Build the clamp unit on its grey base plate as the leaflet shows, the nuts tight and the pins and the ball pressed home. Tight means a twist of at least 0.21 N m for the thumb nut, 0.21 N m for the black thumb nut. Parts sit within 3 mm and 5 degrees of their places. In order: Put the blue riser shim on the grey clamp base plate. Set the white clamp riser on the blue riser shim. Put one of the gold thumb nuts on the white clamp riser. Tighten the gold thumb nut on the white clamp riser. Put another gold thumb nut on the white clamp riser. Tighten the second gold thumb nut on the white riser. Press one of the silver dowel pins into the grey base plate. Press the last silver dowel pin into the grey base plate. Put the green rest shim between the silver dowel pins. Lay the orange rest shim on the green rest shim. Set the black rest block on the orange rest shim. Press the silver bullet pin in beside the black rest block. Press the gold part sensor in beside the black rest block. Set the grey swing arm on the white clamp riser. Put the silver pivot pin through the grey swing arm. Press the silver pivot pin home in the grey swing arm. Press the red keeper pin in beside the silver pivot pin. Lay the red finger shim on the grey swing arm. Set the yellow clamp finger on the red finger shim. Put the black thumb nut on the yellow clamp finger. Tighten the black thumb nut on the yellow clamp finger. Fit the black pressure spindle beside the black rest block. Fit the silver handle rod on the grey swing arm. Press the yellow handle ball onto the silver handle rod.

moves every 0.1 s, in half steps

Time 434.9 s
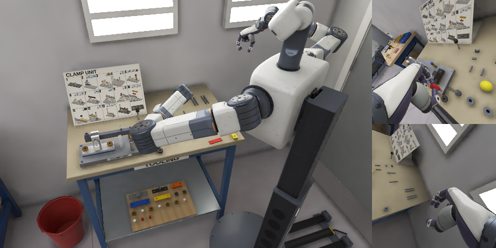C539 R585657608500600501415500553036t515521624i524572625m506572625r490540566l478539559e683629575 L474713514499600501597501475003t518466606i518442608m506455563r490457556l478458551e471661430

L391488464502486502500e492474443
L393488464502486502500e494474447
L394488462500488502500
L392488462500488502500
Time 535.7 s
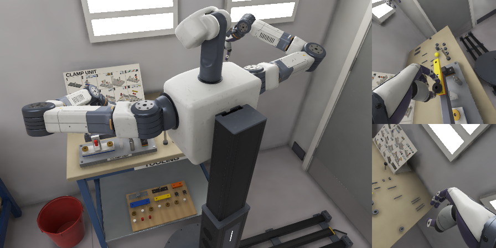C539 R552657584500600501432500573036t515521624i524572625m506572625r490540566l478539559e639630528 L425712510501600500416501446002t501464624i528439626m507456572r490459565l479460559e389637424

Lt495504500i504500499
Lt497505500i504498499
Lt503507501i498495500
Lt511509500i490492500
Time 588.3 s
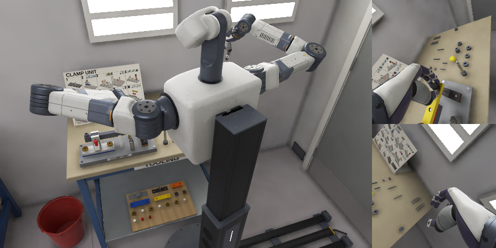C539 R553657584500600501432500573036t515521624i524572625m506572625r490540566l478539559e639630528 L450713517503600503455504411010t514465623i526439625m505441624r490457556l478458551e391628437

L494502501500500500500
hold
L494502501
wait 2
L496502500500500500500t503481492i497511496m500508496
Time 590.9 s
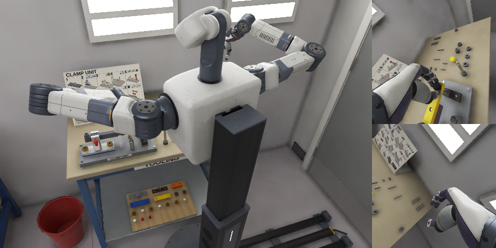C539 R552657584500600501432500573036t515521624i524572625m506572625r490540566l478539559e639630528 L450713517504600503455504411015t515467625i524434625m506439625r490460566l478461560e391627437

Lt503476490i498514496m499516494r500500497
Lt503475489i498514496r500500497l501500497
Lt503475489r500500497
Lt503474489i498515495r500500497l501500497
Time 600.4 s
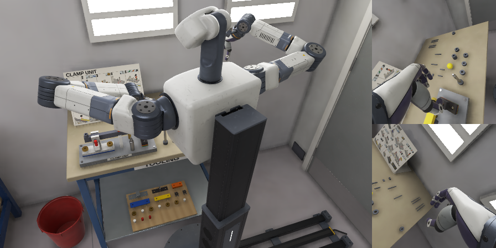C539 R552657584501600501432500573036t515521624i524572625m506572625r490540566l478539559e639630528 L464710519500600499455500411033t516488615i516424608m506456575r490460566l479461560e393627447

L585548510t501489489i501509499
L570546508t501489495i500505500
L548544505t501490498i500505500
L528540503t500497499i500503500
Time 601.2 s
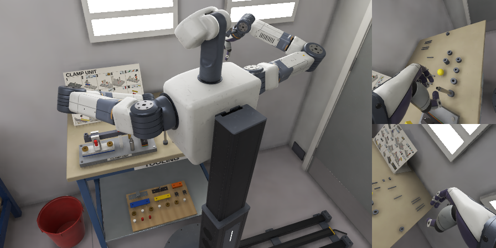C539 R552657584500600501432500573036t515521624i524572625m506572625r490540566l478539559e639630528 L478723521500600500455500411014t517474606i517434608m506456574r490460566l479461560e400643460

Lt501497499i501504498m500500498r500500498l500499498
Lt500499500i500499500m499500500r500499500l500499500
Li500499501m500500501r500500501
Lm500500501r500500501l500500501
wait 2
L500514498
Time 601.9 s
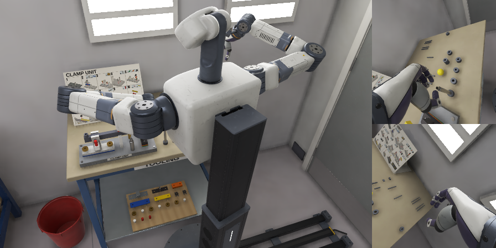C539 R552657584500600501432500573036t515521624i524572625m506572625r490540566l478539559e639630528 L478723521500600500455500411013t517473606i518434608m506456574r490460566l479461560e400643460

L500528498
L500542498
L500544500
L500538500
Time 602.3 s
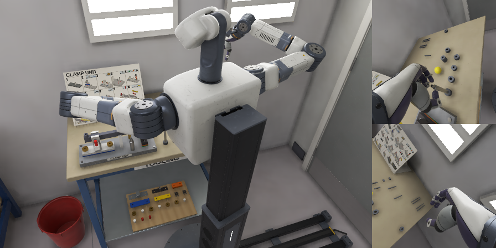C539 R552657584500600501432500573036t515521624i524572625m506572625r490540566l478539559e639630528 L478730520500600500455500411013t517473606i518434608m506456574r490460566l479461560e401649460

L500524500
hold
hold
L500500500
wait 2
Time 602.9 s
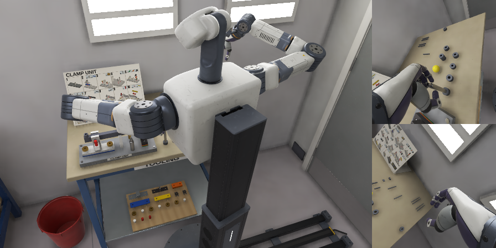C539 R552657584500600501432500573036t515521624i524572625m506572625r490540566l478539559e639630528 L478733520500600500455500411013t517473606i518434608m506456574r490460566l479461560e401652460

Lt500495500i500505500
hold
Li500505500
Li501506500
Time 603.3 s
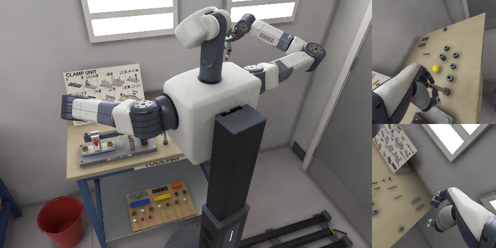C539 R552657584500600501432500573036t515521624i524572625m506572625r490540566l478539559e639630528 L478733520500600500455500411006t517469606i518438608m506457574r490460566l479461560e401652460

Lt501499500i501506500
Lt501498500i501506499
Lt500499500i500501499
Lt500499499i500502498m500500499r500500499l500500499
Lt500496497i501504497m500500497r500500497l500500497
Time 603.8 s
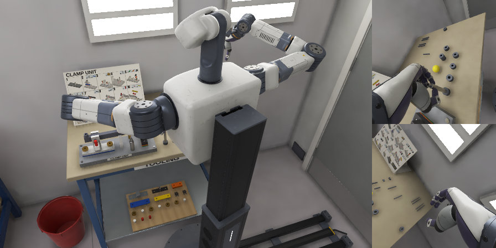C539 R552657584500600501432500573036t515521624i524572625m506572625r490540566l478539559e639630528 L478733520500600500455500411003t518468606i518443608m506456574r490460566l478461560e401652460

Lt500496498l501500497
Lt500496498i501506498m500500497r500500497
Lm500500497r500500497l501499498
Lm500500497l501500498
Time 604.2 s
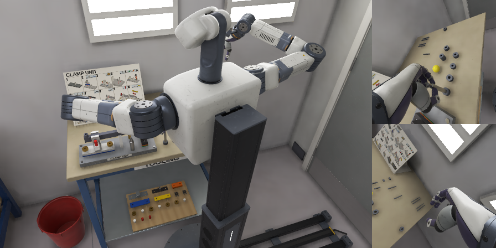C539 R552657584500600501432500573036t515521624i524572625m506572625r490540566l478539559e639630528 L478733520500600500455500411002t518466606i519443608m506456570r490460562l479460556e401652460

L500500500m500500497r500500497l500500498
Lm500500497l500500498
Li501506497m500500497r500499497l500500498
L500498500
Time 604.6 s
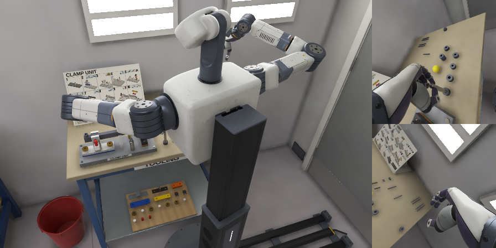C539 R552657584500600501432500573036t515521624i524572625m506572625r490540566l478539559e639630528 L478733520500600500455500411002t518466606i518443608m506456566r490460559l479460554e401652460

L500494500m500500497r500499498l500499498e500490504
L500488500e500486504
L500484500e498484502
L500482500m500499499r499499499l500499499
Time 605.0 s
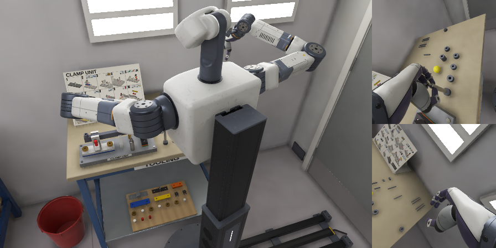C539 R552657584500600501432500573036t515521624i524572625m506572625r490540566l478539559e639630528 L478731520500600500455500411002t518466606i518443608m506456563r490459557l478459552e401650460

L500480500
L500480500
L500482500r500499499
L500488500
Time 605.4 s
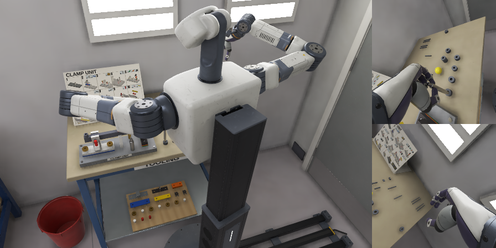C539 R552657584500600501432500573036t515521624i524572625m506572625r490540566l478539559e639630527 L478728520501600500455500411002t518466606i518443608m506455563r490458556l478458551e400647460

hold
hold
hold
hold
L500486500
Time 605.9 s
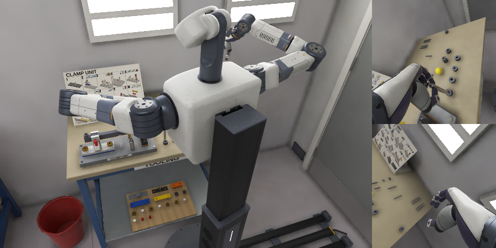C539 R552657584500600501432500573036t515521624i524572625m506572625r490540566l478539559e639630527 L478727520500600500455500411002t518466606i518443608m506455563r490457556l478458551e400647460

L500470500
L494442499
L488420497e485432488
Re500502500 L479406494e484416478
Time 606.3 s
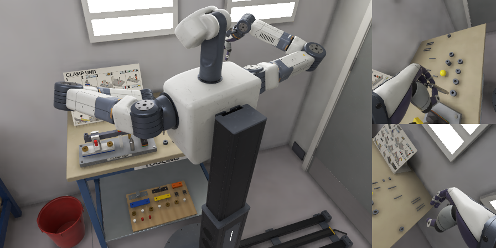C539 R552657584500600501432500573036t515521624i524572625m506572625r490540566l478539559e639630527 L477714520500600500455500411002t518466606i518443608m506455563r490457556l478458551e399639459

L467400490e482408464
L453404489500500498500e478410443
L439412485
L426424482
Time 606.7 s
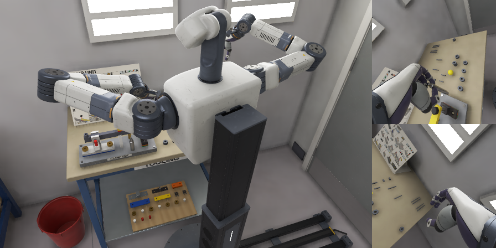C539 R552657584500600501432500573036t515521624i524572625m506572625r490540566l478539559e639630527 L466695517501600501455501411002t518466606i518443608m506455563r490457556l478458551e394621448

L416436478500500500500
L408448476
L404458475
L400468475500500498500
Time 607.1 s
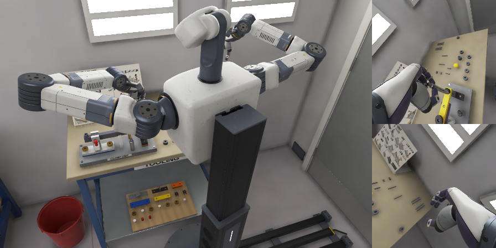C539 R552657584500600501432500573036t515521624i524572625m506572625r490540566l478539559e639630527 L450686513501600501455502411002t518466606i518443608m506455563r490457556l478458551e391614428

L394478474e494514407
L394486474502500500500
L394490474
L394492474
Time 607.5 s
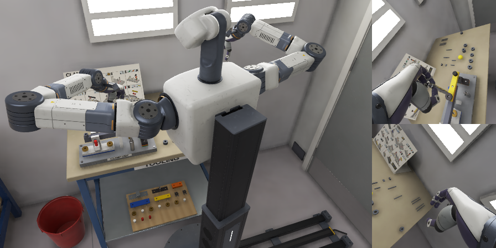C539 R552657584500600501432500573036t515521624i524572625m506572625r490540566l478539559e639630527 L426682507502600503455503411002t518466606i518443608m506455563r490457556l478458551e390619410

L394494474500502498500
L396498474e505520456
L398504474502500500500e506514464
L398510474e505512474
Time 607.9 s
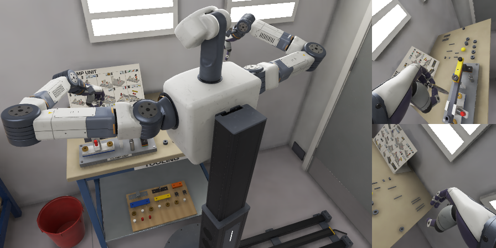C539 R552657584500600501432500573036t515521624i524572625m506572625r490540566l478539559e639630527 L404682502503600504455505411002t518466606i518443608m506455563r490457556l478458551e391624400

L404518475
L418530479500500500500
L433542484
L455546491
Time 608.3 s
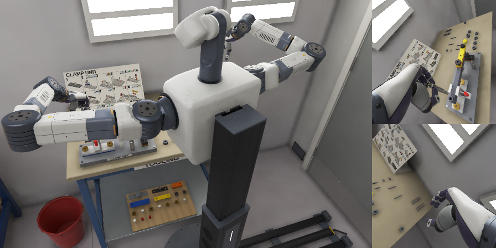C539 R552657584500600501432500573036t515521624i524572625m506572625r490540566l478539559e639630528 L388689498503600504455505411002t518466606i518443608m506455563r490457556l478458551e392627398

L474544495
L490532497
L498520498
L502510500
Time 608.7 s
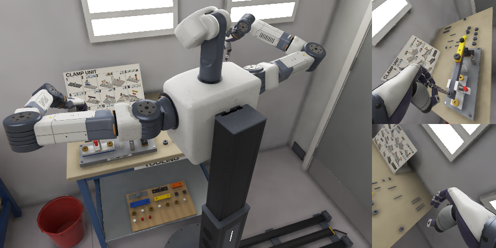C539 R552657584500600501432500573036t515521624i524572625m506572625r490540566l478539559e639630528 L386695497503600504455505411002t518466606i518443608m506455563r490457556l478458551e391629399

hold
hold
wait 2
L500500498
L500504498
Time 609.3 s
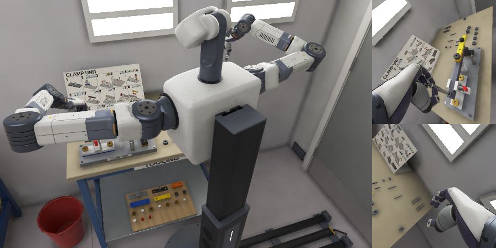C539 R552657584500600501432500573036t515521624i524572625m506572625r490540566l478539559e639630528 L386696497503600504455505411002t518466606i518443608m506455563r490457556l478458551e391629399

L500508498
L500510500
L500510500
L500512500
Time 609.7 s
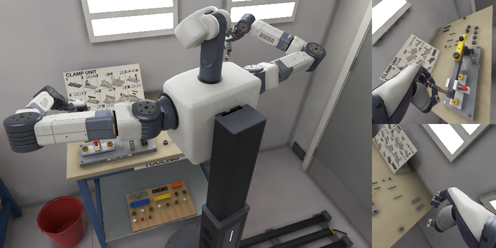C539 R552657584500600501432500573036t515521624i524572625m506572625r490540566l478539559e639630528 L386698497503600504455505411002t518466606i518443608m506455563r490457556l478458551e391629399

L500512500
L500510500
L500510500502500500500
L500512500
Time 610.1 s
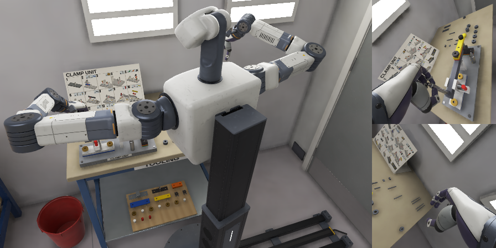C539 R552657584500600501432500573036t515521624i524572625m506572625r490540566l478539559e639630528 L386700497503600505455505411002t518466606i518443609m506455563r490457556l478458551e391630399

L500512500
L500508500t499498499i501507496
hold
L500500500
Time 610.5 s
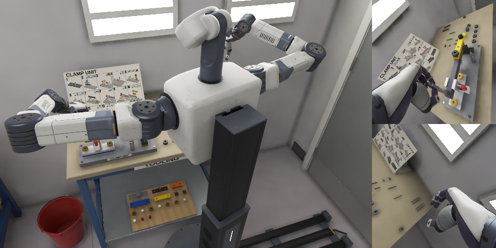C539 R553657584500600501432500573036t515521624i524572625m506572625r490540566l478539559e639630528 L386701497503600505455506411002t517466606i518443608m506455563r490457556l478458551e391631400

hold
L498500500
hold
hold
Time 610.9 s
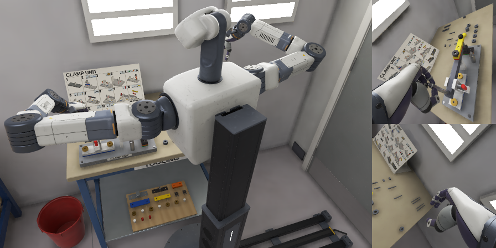C539 R552657584500600501432500573036t515521624i524572625m506572625r490540566l478539559e639630528 L386701497503600505455505411002t517466606i518443608m506455563r490457556l478458551e391631399

hold
Lt500493497i502510494m500500501r500500501l500500501
L500502500t501487493i503515490
L500506500t501485492i504517488
L500510500t502484492i504518488l501500500
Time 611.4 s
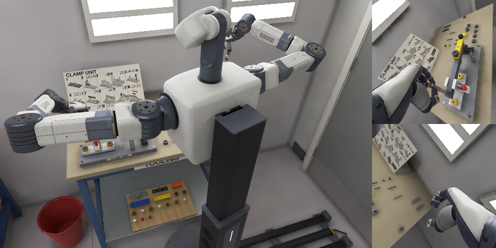C539 R552657584500600501432500573036t515521624i524572625m506572625r490540566l478539559e639630528 L386701497503600505455506411002t517466606i519443608m506455564r490458557l478458552e391631399

L500516498m500500499r500499499l501500499
L500520500
L500520500
hold
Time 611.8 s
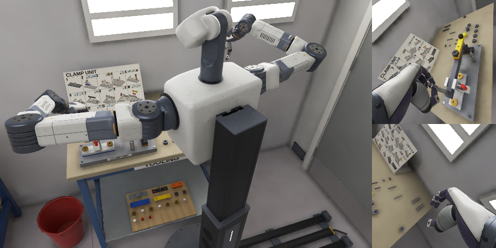C539 R553657584500600501432499573036t515521624i524572625m506572625r490540566l478539559e639630528 L386701497503600506455506411002t517466606i518443608m506455563r490457556l478458551e391631400

hold
L500510500t502488495i503514492
L500502498500500498500t500496499i501505498
L500500500t500501500i500499500
L500498500t500504500i500497500
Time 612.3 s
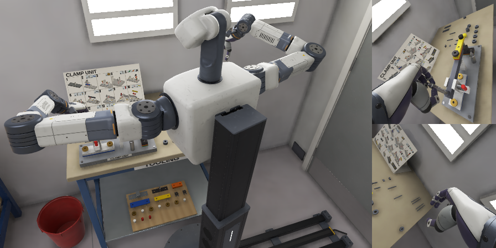C539 R552657584500600501432500573036t515521624i524572625m506572625r490540566l478539559e639630528 L386701497503600506455507411003t517467606i518442608m506455563r490457556l478458551e391631399

L500492500t500506500i499495499
L500484500t500509501i499490499m500501505r500502503l500502504
L500476500t501503500i499493499m500502507r500501503l500501503
L502474500m500502507r500502506l500502506
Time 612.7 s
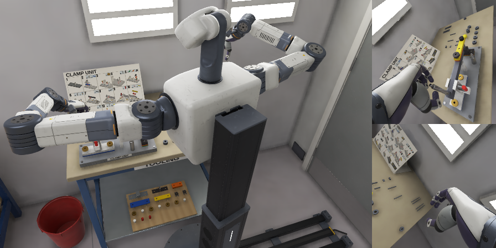C539 R552657584500600501432500573036t515521624i524572625m506572625r490540566l478539559e639630528 L386698497503600506455507411014t517474606i517433607m506457568r490458559l478460554e391631398

L500478500m500500506
L500486500m500499504l500500503
Lm500499503r500500502l501500502
Lr500500502
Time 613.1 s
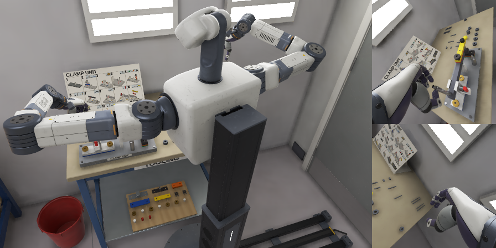C539 R552657584500600501432500573036t515521624i524572625m506572625r490540566l478539559e639630528 L386695497503600506455507411013t517473606i517433607m506457574r490459564l479461558e391630398

L500500500i500500501r500500502
Lr500500502l500500501
hold
Lt500501502i500499502m500500501
Lt500506509i500492510m499499512
Lt500520517i501477517m498486535
Lt499531515i503468513m499463546
